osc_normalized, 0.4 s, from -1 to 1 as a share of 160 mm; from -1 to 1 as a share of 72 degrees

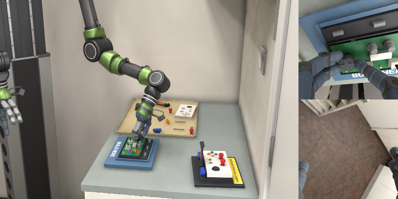R 310 -221 1003, 58 0 -82, 82 0 58, 126, tips 0 -75 146, 12 74 147, -12 74 147. L 466 237 893, -26 -6 -96, 38 -93 -4, 18, tips 0 18 145, 12 -17 146, -12 -17 146. Base. Camera 1600 -653 1534, -73 61 -32, 64 77 0

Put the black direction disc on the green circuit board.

[0.000, 0.000, 0.000, 0.000, 0.000, 0.000, -1.00, 0.000, 0.000, 0.000, 0.000, 0.000, 0.000, 0.000, 0.000, 0.000, 0.006, 0.002, -0.018, 0.022, -0.048, 0.000, 0.95, 0.000, 0.000, 0.000, 0.000, 0.008, -0.006, 0.000, 0.000, 0.000, 0.000, 0.000, 0.000]
